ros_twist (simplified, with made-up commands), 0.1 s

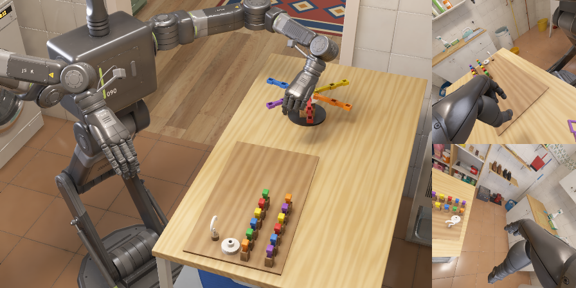R 433 -257 377, 0 0 -100, 100 0 0, 96, tips 15 -12 123, 21 106 124, 4 106 125, -13 107 122, -28 104 102. L 409 400 178, -21 -6 -98, -21 98 -1, 15, tips 15 -26 124, 15 -67 125, 7 -43 74, -10 -41 66, -21 -39 59. Base. Camera 1457 -846 1352, -58 51 -63, 68 73 -3

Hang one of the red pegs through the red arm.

right_twist: {linear: {x: 0.003, y: -0.015, z: -0.004}, angular: {x: 0.00, y: 0.00, z: 0.00}}
right_gripper: {position: 0.096}
right_thumb: {thumb_x: 0.000, thumb_y: 0.000, thumb_z: 0.000}
right_index: {index_x: 0.000, index_y: 0.000, index_z: 0.000}
right_middle: {middle_x: 0.000, middle_y: 0.000, middle_z: 0.000}
right_ring: {ring_x: 0.000, ring_y: 0.000, ring_z: 0.000}
right_little: {little_x: 0.000, little_y: 0.000, little_z: 0.000}
left_twist: {linear: {x: 0.003, y: -0.012, z: 0.004}, angular: {x: 0.02, y: 0.02, z: 0.00}}
left_gripper: {position: 0.015}
left_thumb: {thumb_x: 0.000, thumb_y: 0.000, thumb_z: 0.000}
left_index: {index_x: 0.000, index_y: 0.000, index_z: 0.000}
left_middle: {middle_x: 0.000, middle_y: 0.000, middle_z: 0.000}
left_ring: {ring_x: 0.000, ring_y: 0.000, ring_z: 0.000}
left_little: {little_x: 0.000, little_y: 0.000, little_z: 0.000}
cmd_vel: {linear: {x: 0.106, y: -0.178}, angular: {z: 0.01}}
